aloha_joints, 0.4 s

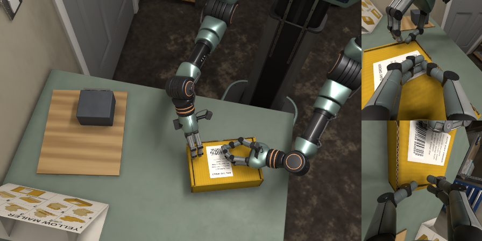R joints 6 -1 84 -152 64 128, 549 -129 99, 43 44 -79, 55 56 61, 18, tips 0 -17 145, 12 18 146, -12 18 147. L joints 20 -6 47 63 -75 -19, 491 -34 96, 3 -91 -41, -100 -3 -1, 0, tips 0 6 144, 12 -3 146, -12 -6 146. Torso joints 881. Base. Camera 994 21 1278, -40 -18 -90, -44 90 1
[0.347, -0.106, 0.825, 1.103, -1.317, -0.335, 0.00, 0.000, 0.006, 0.144, 0.012, -0.003, 0.146, -0.012, -0.006, 0.146, 0.105, -0.015, 1.459, -2.649, 1.118, 2.227, 0.14, 0.000, -0.017, 0.145, 0.012, 0.018, 0.146, -0.012, 0.018, 0.147, 0.881, 0.000, 0.000, 0.000]

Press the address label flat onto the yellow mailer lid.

[0.419, -0.136, 0.683, 1.113, -1.280, -0.386, 0.00, 0.000, 0.006, 0.144, 0.012, -0.003, 0.145, -0.012, -0.003, 0.146, 0.110, -0.015, 1.430, -2.640, 1.102, 2.216, 0.28, 0.000, -0.034, 0.149, 0.012, 0.018, 0.146, -0.012, 0.018, 0.147, 0.881, 0.000, 0.000, 0.000]
